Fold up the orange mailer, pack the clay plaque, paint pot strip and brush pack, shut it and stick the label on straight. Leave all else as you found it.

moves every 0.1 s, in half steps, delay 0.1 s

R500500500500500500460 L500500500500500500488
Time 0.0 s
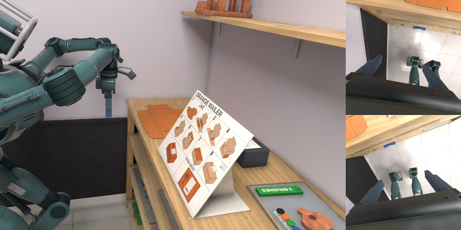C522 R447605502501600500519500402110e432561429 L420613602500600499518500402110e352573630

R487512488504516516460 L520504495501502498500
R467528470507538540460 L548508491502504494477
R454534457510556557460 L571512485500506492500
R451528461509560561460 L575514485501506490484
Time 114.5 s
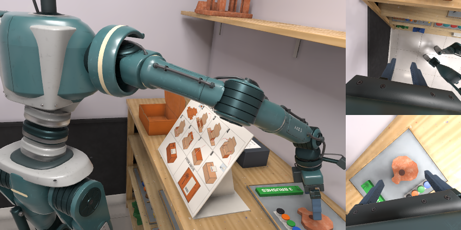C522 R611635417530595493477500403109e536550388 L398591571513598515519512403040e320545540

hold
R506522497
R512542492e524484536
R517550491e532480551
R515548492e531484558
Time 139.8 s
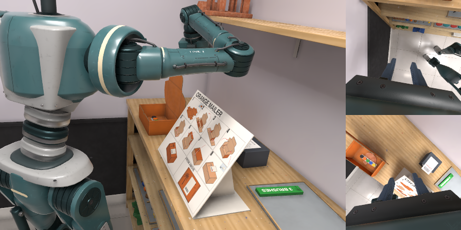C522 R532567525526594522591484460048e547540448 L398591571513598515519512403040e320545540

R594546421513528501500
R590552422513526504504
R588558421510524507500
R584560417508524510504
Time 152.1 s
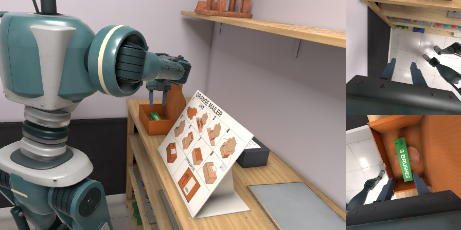C522 R489621570500600500596500529051e509561497 L398591571513598515519512403040e320545540

R422474437500500500497
R419476437
R419476437499500501497
R419474437
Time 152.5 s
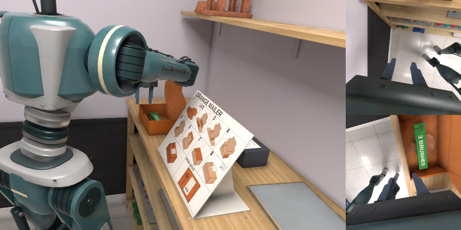C522 R473615557500600501596499529048e514562494 L398591571513598515519512403040e320545540

R426474441
R453484463
R482496487499500499500
hold
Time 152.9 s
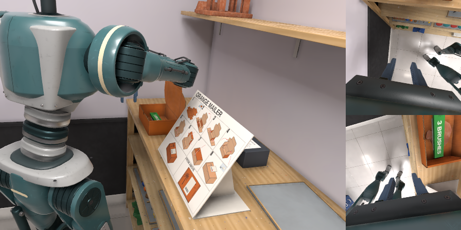C522 R459610546500600501596500529045e513562494 L398591571513598515519512403040e320545540

hold
R500500500
hold
B501502498
B504506491
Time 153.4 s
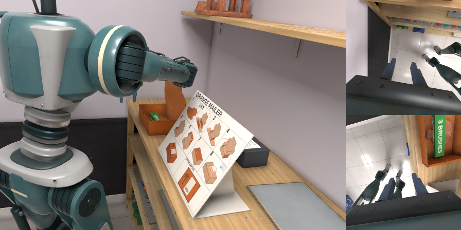C522 R459610546500600500596500529045e513562494 L398591571513598515519512403040e320545540

B508511481
B513517470
B517523461
B520527453
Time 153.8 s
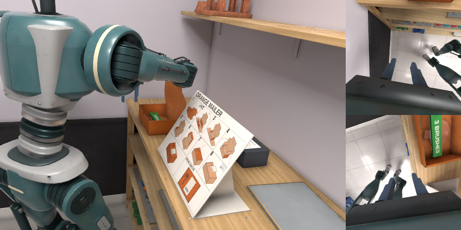C522 R462610548500600500597500523045e513562494 L403591578514598514513512402040e324545555

B523530446
B526533441
B527535438
B528536437
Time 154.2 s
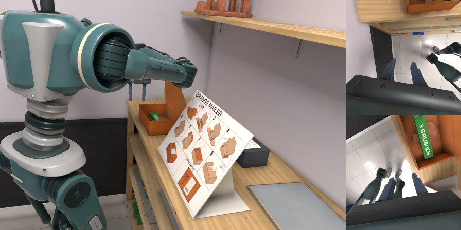C522 R470610553500600500600500510045e512562492 L416591590515598512499512401040e332545576

B527535438
B526533441
B524531445
B522528450
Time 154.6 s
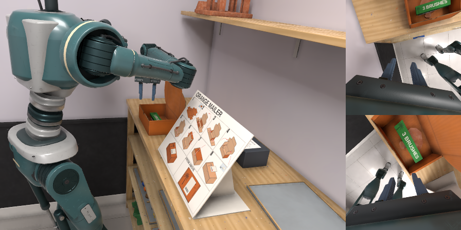C522 R480611559500600500600500492045e511562491 L434591605517598509481512402040e349545605

B518524457
B514519466
B510514476
B506508487
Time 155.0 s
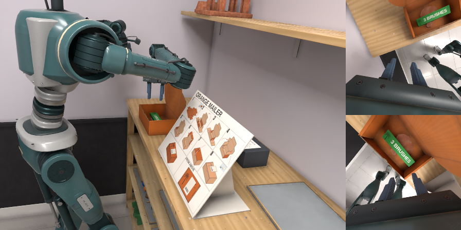C522 R489611561500600500598500479045e511562490 L449592613518598506469512406040e365545624

hold
hold
hold
hold
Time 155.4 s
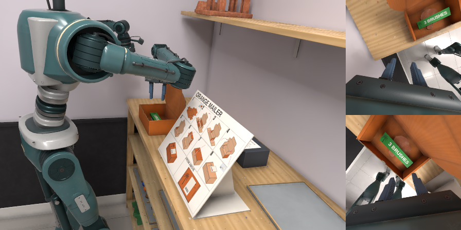C522 R490611561500600500597500477045e511562490 L451591614518598506467512406040e368545627

hold
hold
hold
E507506
E529524
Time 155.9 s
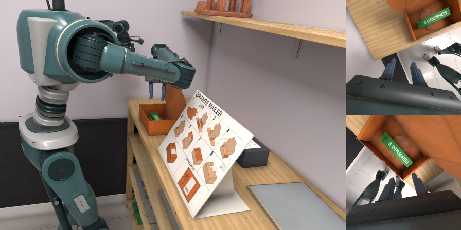C522 R490611561500600500597500477045e511562490 L451591614518598506467512406040e368545627

E562551
E594577
E614594
E616595
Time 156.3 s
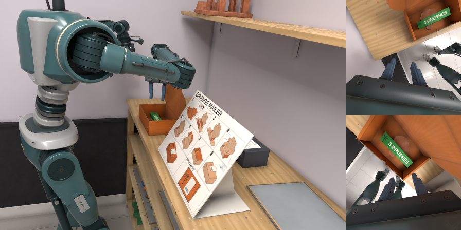C522 R490611561500600500597500477045e511562490 L451591614518598506467512406040e368545627

E598580
E564552
hold
hold
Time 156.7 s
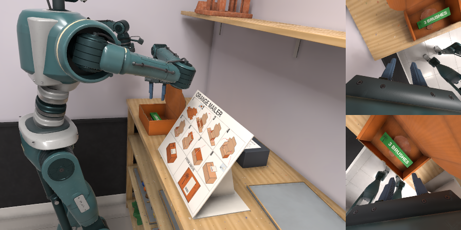C522 R490611561500600500597500477045e511562490 L451591614518598506467512406040e368545627

hold
hold
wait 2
R510464471501488502500 L537500519497522503500
R524430441503476500500 L572502539494546505503
